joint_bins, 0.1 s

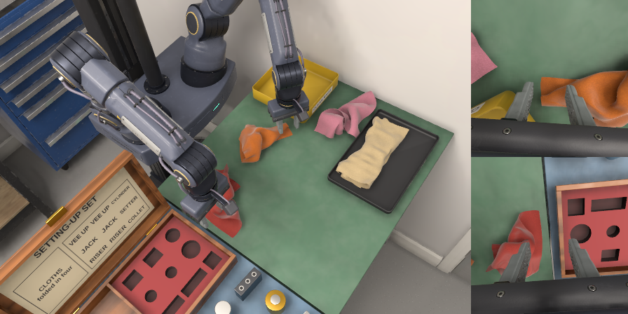R joints -9 25 -18 88 -14 66 -1, 488 -291 173, 0 0 -100, 0 -100 0, 50. L joints -14 38 2 107 -30 44 6, 434 108 46, 0 0 -100, -54 -84 0, 42. Torso joints 525. Camera 889 -548 1091, -41 38 -83, 78 62 -10

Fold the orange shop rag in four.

128 128 128 128 128 128 128 116 128 131 127 127 127 126 128 97 128
